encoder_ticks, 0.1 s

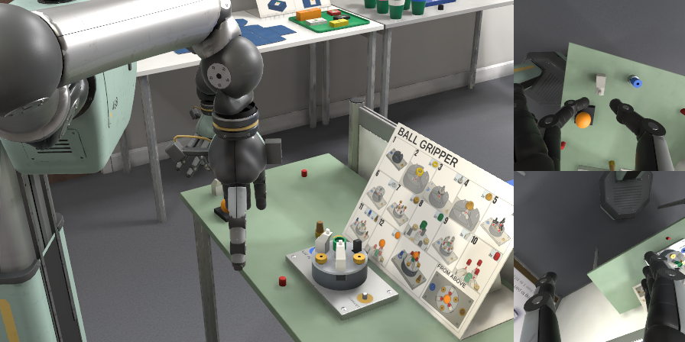R joints 151 62 -130 138 -82 29 68, 360 -301 397, 0 0 -100, 0 100 0, 126, tips 0 -75 145, 23 74 147, 0 74 147, -23 74 147. L joints 86 106 -121 125 -60 -18 -37, 223 484 101, -1 0 -100, 77 64 0, 30, tips 0 25 145, 23 -103 129, 0 -23 146, -23 -100 131. Torso joints 809. Base. Camera 440 -1092 897, -6 88 -46, 100 5 -4
3764,2748,570,3614,1116,2378,2827,126,0,-75,145,23,74,147,0,74,147,-23,74,147,3030,3259,669,3469,1363,1842,1626,30,0,25,145,23,-103,129,0,-23,146,-23,-100,131,809,0,0,2048

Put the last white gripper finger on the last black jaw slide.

3762,2746,570,3613,1116,2378,2827,126,0,-75,145,23,74,147,0,74,147,-23,74,147,3017,3255,647,3443,1406,1844,1598,30,0,25,145,23,-103,129,0,-23,146,-23,-104,128,809,0,0,2048
